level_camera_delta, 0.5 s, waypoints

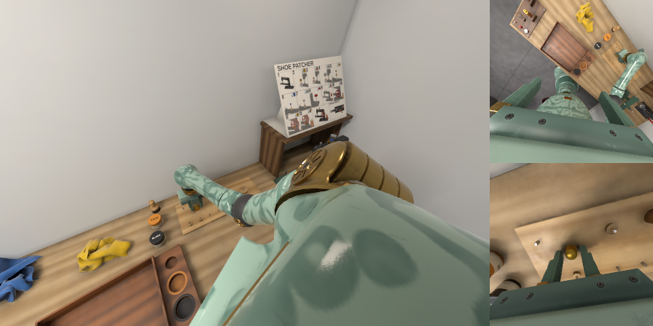R -226 661 432, -2 100 -1, 88 2 48, 33. L -336 83 66, 0 100 0, 50 0 87, 110. Base. Head -60 42. Camera 1450, 0 67 74, 100 0 0

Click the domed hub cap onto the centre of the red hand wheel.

R500502500502499500478 L500500500500500500500 B500500500 E502500
